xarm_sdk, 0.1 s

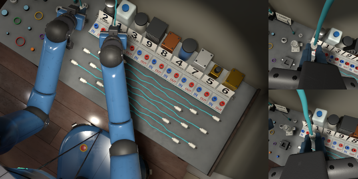R 596 172 341, 57 36 -74, 48 -87 -5, 14. L 594 323 338, 65 16 -75, 22 -97 -2, 14. Base. Camera 274 -115 1497, 14 9 -99, 52 -86 0
right.set_servo_cartesian([596.0, 171.7, 340.5, -176.4, -42.4, 26.5])
right.set_gripper_position(123)
left.set_servo_cartesian([594.0, 323.2, 337.9, -178.5, -41.8, 12.0])
left.set_gripper_position(124)
base.move(0.0, 0.0, 0.0)

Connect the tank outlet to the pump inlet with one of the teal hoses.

right.set_servo_cartesian([615.0, 192.4, 326.9, -177.6, -44.4, 28.9])
right.set_gripper_position(4)
left.set_servo_cartesian([613.5, 325.7, 326.2, -179.0, -44.0, 12.8])
left.set_gripper_position(0)
